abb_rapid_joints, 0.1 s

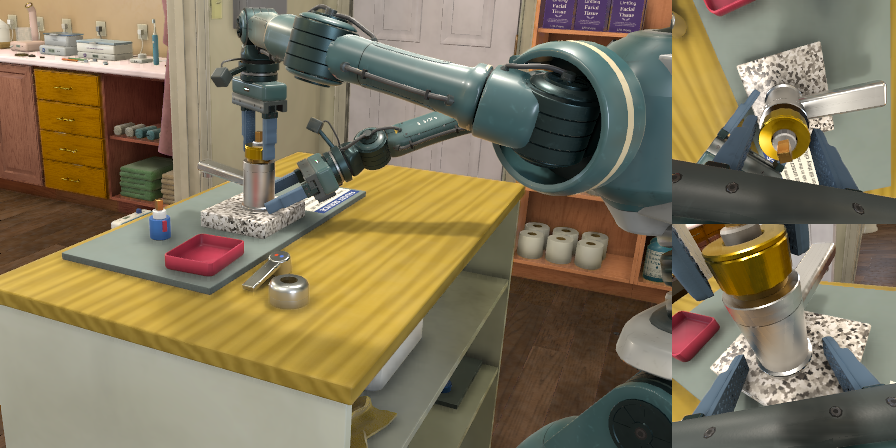R joints 83 -17 -118 38 -16 10 -61, 601 266 57, 40 80 -43, 89 -45 0, 81. L joints 104 31 -106 52 -75 90 -72, 608 284 150, 1 0 -100, 100 -3 1, 57. Torso joints 335. Base. Camera -461 952 442, 74 -59 -32, -61 -79 3
T_ROB_R: MoveAbsJ [83.3,-17.5,-117.8,38.2,-16.1,9.8,-60.7], vmax, fine, tool0;
T_ROB_R: g_MoveTo 81.0;
T_ROB_L: MoveAbsJ [103.6,30.6,-105.9,52.3,-75.3,90.0,-71.7], vmax, fine, tool0;
T_ROB_L: g_MoveTo 57.0;
Set_torso [335.3];
Set_base [0.0,0.0,0.0];

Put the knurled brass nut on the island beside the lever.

T_ROB_R: MoveAbsJ [82.6,-18.6,-119.4,36.4,-16.1,11.1,-60.1], vmax, fine, tool0;
T_ROB_L: MoveAbsJ [102.3,30.2,-103.7,50.8,-76.8,91.3,-102.3], vmax, fine, tool0;
Set_base [-0.1,0.1,0.0];
